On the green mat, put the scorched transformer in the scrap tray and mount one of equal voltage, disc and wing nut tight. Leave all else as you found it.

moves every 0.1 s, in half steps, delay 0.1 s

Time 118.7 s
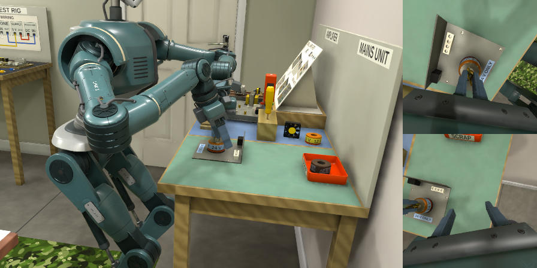C520 R522590482539591511528500404070e458559416 L519603528500600500400500505013e527551603

L500502500500520500500
L500502500500514500500
L500502500500514500500
L500500500500498500500
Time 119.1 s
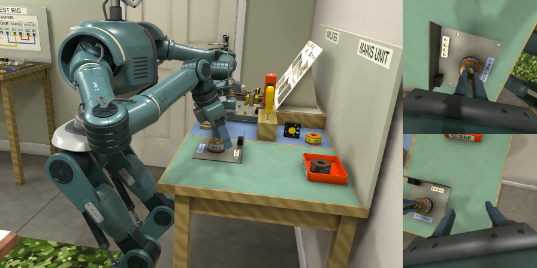C520 R522590482539591511528500404070e458559416 L519603528500600500401500517013e527550603

hold
hold
hold
hold
L500498500500496500521
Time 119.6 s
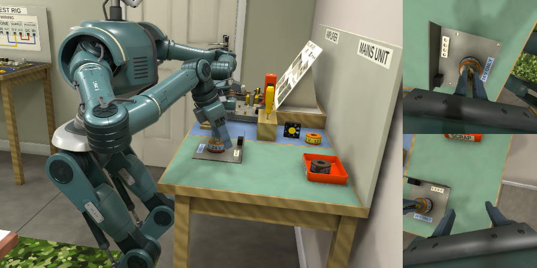C520 R522590482539591511528500404070e458559416 L519603528500600500401500516013e527550603

hold
L500496500
L500492500
L500480500
